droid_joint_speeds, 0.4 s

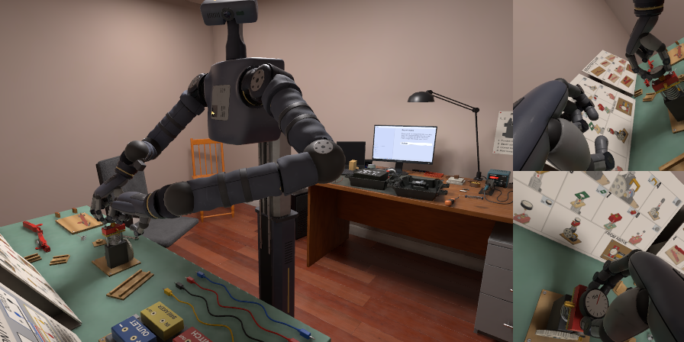R joints 39 26 -67 109 13 -86 69, 493 -55 1017, -1 1 -100, 100 -1 -1, 33, tips 15 20 125, 24 67 126, 6 68 125, -10 41 57, -22 42 51. L joints 19 59 -41 102 128 -29 -78, 497 183 1073, 28 -49 -82, -41 71 -57, 11, tips 18 -28 106, 18 -66 108, 7 -43 75, -10 -40 66, -21 -39 60. Torso joints 904. Base. Camera 637 978 1383, -54 -81 -23, -83 56 -2

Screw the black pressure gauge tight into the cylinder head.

[0.02, -0.05, -0.03, -0.04, -0.05, -0.11, 0.13, 0.58, -0.008, -0.036, 0.006, 0.002, 0.024, 0.005, 0.000, 0.024, 0.006, 0.003, -0.001, 0.001, 0.000, 0.000, 0.000, 0.00, 0.00, 0.00, 0.00, 0.00, 0.00, 0.00, 0.89, 0.000, 0.000, 0.000, 0.000, 0.000, 0.000, 0.000, 0.000, 0.000, 0.000, 0.000, 0.000, 0.000, 0.000, 0.000, 0.001, 0.000, 0.000, 0.000]
